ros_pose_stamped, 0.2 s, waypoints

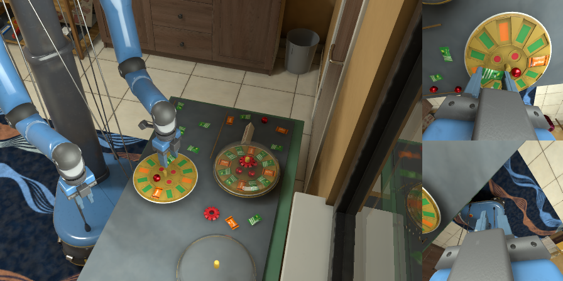R 460 -180 121, 0 0 -100, 5 -100 0, 23. L 467 135 102, 0 0 -100, 27 -96 0, 46. Base. Camera 1272 -319 1211, -52 42 -74, 62 78 0
right_pose: {position: {x: 0.4603, y: -0.1799, z: 0.1211}, orientation: {x: 1.000, y: 0.024, z: -0.002, w: 0.000}}
right_gripper: {position: 0.0230}
left_pose: {position: {x: 0.4666, y: 0.1354, z: 0.1020}, orientation: {x: -0.991, y: -0.136, z: 0.000, w: 0.002}}
left_gripper: {position: 0.0456}
base: {forward: 0.0000, left: 0.0000, turn_left: 0.000}

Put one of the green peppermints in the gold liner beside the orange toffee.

right_pose: {position: {x: 0.4600, y: -0.1795, z: 0.1209}, orientation: {x: 1.000, y: 0.025, z: -0.001, w: -0.002}}
left_pose: {position: {x: 0.4894, y: 0.0374, z: 0.0936}, orientation: {x: -0.998, y: -0.063, z: -0.001, w: 0.000}}
left_gripper: {position: 0.0435}
base: {forward: 0.0004, left: -0.0002, turn_left: -0.001}
